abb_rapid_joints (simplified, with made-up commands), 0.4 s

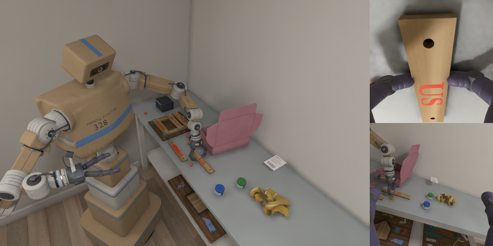R joints 6 55 35 129 -59 27 152, 370 -261 415, 51 86 -7, 83 -46 33, 126, tips 0 -74 146, 0 74 147. L joints 73 36 -95 72 -52 -11 5, 505 282 1, 27 -14 -95, 46 89 0, 36, tips 0 26 130, 0 -27 130. Torso joints 527. Base. Camera 861 -624 1030, -36 71 -61, 88 48 3
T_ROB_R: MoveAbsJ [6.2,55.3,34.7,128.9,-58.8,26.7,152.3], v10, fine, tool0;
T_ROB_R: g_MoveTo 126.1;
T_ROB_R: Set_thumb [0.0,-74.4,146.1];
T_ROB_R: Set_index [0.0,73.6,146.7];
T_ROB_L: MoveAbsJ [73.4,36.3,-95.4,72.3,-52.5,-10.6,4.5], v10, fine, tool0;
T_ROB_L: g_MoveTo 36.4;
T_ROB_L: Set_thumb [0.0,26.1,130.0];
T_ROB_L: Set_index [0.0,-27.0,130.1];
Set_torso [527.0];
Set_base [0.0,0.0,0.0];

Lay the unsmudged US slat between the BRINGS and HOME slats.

T_ROB_L: MoveAbsJ [74.2,36.8,-95.0,73.5,-53.6,-10.8,5.2], v20, fine, tool0;
T_ROB_L: g_MoveTo 21.4;
T_ROB_L: Set_thumb [0.0,13.0,123.8];
T_ROB_L: Set_index [0.0,-6.0,120.0];
